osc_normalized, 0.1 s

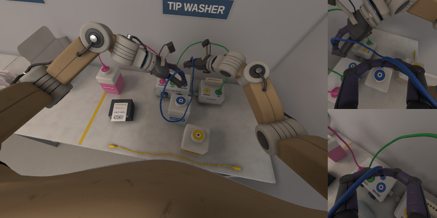R 600 -67 1065, 68 50 -54, 55 -83 -6, 0, tips 0 -9 129, 0 7 131. L 430 -42 1121, 15 -81 -56, -96 -26 11, 0, tips 0 8 130, 0 -7 131. Base. Head 6 60. Camera 83 6 1485, 49 5 -87, 10 -100 0

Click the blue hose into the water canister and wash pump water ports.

[-0.008, 0.014, -0.121, 0.019, 0.025, 0.044, 0.99, 0.000, 0.000, 0.000, 0.000, 0.000, 0.000, 0.000, -0.015, -0.109, 0.044, 0.026, 0.012, 0.99, 0.000, 0.000, 0.000, 0.000, 0.000, 0.000, 0.000, 0.000, 0.000, 0.000, 0.000]
